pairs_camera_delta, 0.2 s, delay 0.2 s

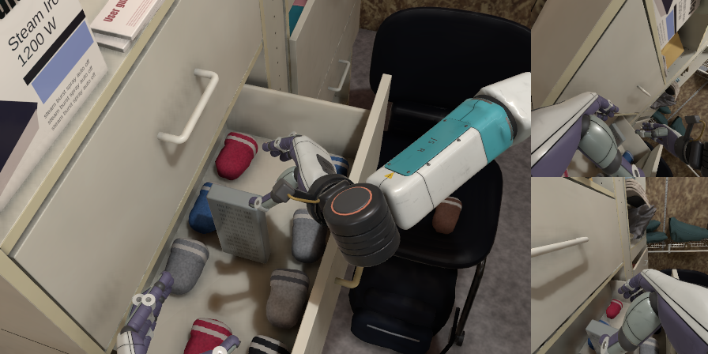R -1 -5 820, -64 20 74, 24 -86 45, 75, tips 15 3 122, 21 92 122, 4 92 123, -13 92 120, -28 93 103. L -83 158 668, 69 -52 50, 72 57 -40, 93, tips 15 10 122, 21 -103 119, 4 -105 123, -13 -106 119, -28 -101 98. Camera 970, -8 -56 -83

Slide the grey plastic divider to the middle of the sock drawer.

done
